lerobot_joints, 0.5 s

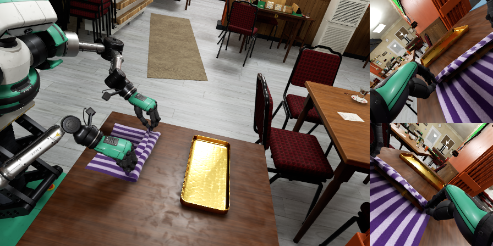R joints 50 44 -34 126 24 -74 41, 581 -137 836, 33 6 -94, 93 18 33, 0, tips 15 37 125, 24 48 125, 6 49 126, -10 43 56, -22 42 51. L joints 90 53 -79 125 28 -69 70, 583 97 836, 34 -4 -94, -93 15 -34, 0, tips 16 -43 122, 23 -56 124, 7 -55 123, -10 -43 56, -22 -42 51. Torso joints 122. Base. Camera 769 -746 1464, -5 83 -56, 97 18 17
{"right_j1.pos": 49.9, "right_j2.pos": 44.4, "right_j3.pos": -34.2, "right_j4.pos": 126.4, "right_j5.pos": 24.4, "right_j6.pos": -74.2, "right_j7.pos": 40.9, "right_grip.pos": 0, "right_thumb_x.pos": 14.5, "right_thumb_y.pos": 37.2, "right_thumb_z.pos": 125.4, "right_index_x.pos": 23.6, "right_index_y.pos": 47.5, "right_index_z.pos": 124.8, "right_middle_x.pos": 5.6, "right_middle_y.pos": 48.8, "right_middle_z.pos": 125.8, "right_ring_x.pos": -10.5, "right_ring_y.pos": 43.0, "right_ring_z.pos": 55.9, "right_little_x.pos": -21.9, "right_little_y.pos": 41.7, "right_little_z.pos": 51.1, "left_j1.pos": 90.0, "left_j2.pos": 52.7, "left_j3.pos": -78.8, "left_j4.pos": 124.7, "left_j5.pos": 27.7, "left_j6.pos": -69.2, "left_j7.pos": 70.0, "left_grip.pos": 0, "left_thumb_x.pos": 15.9, "left_thumb_y.pos": -43.1, "left_thumb_z.pos": 121.8, "left_index_x.pos": 23.4, "left_index_y.pos": -56.2, "left_index_z.pos": 124.3, "left_middle_x.pos": 6.5, "left_middle_y.pos": -54.9, "left_middle_z.pos": 123.3, "left_ring_x.pos": -9.8, "left_ring_y.pos": -43.4, "left_ring_z.pos": 55.6, "left_little_x.pos": -22.0, "left_little_y.pos": -41.7, "left_little_z.pos": 50.9, "t1.pos": 122.0, "forward.pos": 0.0, "left.pos": 0.0, "turn_left.pos": 0.0}

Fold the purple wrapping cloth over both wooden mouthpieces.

{"right_j1.pos": 52.6, "right_j2.pos": 44.5, "right_j3.pos": -33.4, "right_j4.pos": 128.4, "right_j5.pos": 32.4, "right_j6.pos": -83.4, "right_j7.pos": 39.7, "right_grip.pos": 28, "right_thumb_x.pos": 15.0, "right_thumb_y.pos": 26.5, "right_thumb_z.pos": 124.2, "right_index_x.pos": 24.4, "right_index_y.pos": 68.8, "right_index_z.pos": 126.2, "right_middle_x.pos": 6.4, "right_middle_y.pos": 67.4, "right_middle_z.pos": 125.3, "right_ring_x.pos": -10.4, "right_ring_y.pos": 41.2, "right_ring_z.pos": 63.5, "right_little_x.pos": -21.7, "right_little_y.pos": 39.5, "right_little_z.pos": 57.5, "left_j1.pos": 92.0, "left_j2.pos": 52.8, "left_j3.pos": -77.0, "left_j4.pos": 126.6, "left_j5.pos": 38.7, "left_j6.pos": -74.4, "left_j7.pos": 66.2, "left_grip.pos": 27, "left_thumb_x.pos": 14.8, "left_thumb_y.pos": -26.6, "left_thumb_z.pos": 124.3, "left_index_x.pos": 23.5, "left_index_y.pos": -67.4, "left_index_z.pos": 125.4, "left_middle_x.pos": 6.5, "left_middle_y.pos": -67.1, "left_middle_z.pos": 125.5, "left_ring_x.pos": -9.8, "left_ring_y.pos": -40.9, "left_ring_z.pos": 62.0, "left_little_x.pos": -21.4, "left_little_y.pos": -40.0, "left_little_z.pos": 58.0, "t1.pos": 122.0, "forward.pos": 0.0, "left.pos": 0.0, "turn_left.pos": 0.0}
